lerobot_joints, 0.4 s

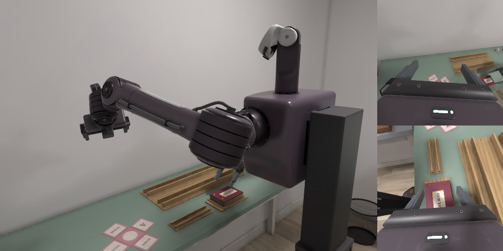R joints 70 58 -96 124 -40 -2 -120, 358 -32 93, 3 65 -76, 100 -6 -2, 82. L joints 71 132 -55 120 -38 37 -82, 400 472 420, 78 -29 -56, -30 -95 8, 110. Torso joints 792. Base. Camera -410 780 648, 76 -61 -25, -63 -77 -3
{"right_j1.pos": 70.0, "right_j2.pos": 58.5, "right_j3.pos": -95.7, "right_j4.pos": 124.2, "right_j5.pos": -39.8, "right_j6.pos": -1.6, "right_j7.pos": -120.3, "right_grip.pos": 75, "left_j1.pos": 70.5, "left_j2.pos": 131.8, "left_j3.pos": -55.1, "left_j4.pos": 119.9, "left_j5.pos": -38.3, "left_j6.pos": 36.6, "left_j7.pos": -82.4, "left_grip.pos": 100, "t1.pos": 791.6, "forward.pos": 0.0, "left.pos": 0.0, "turn_left.pos": 0.0}

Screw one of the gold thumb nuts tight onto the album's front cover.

{"right_j1.pos": 73.4, "right_j2.pos": 70.2, "right_j3.pos": -93.7, "right_j4.pos": 121.9, "right_j5.pos": -49.0, "right_j6.pos": 4.5, "right_j7.pos": -120.5, "right_grip.pos": 41, "left_j1.pos": 70.4, "left_j2.pos": 131.7, "left_j3.pos": -55.1, "left_j4.pos": 119.8, "left_j5.pos": -38.3, "left_j6.pos": 36.6, "left_j7.pos": -82.4, "left_grip.pos": 100, "t1.pos": 791.6, "forward.pos": 0.0, "left.pos": -0.1, "turn_left.pos": 0.0}
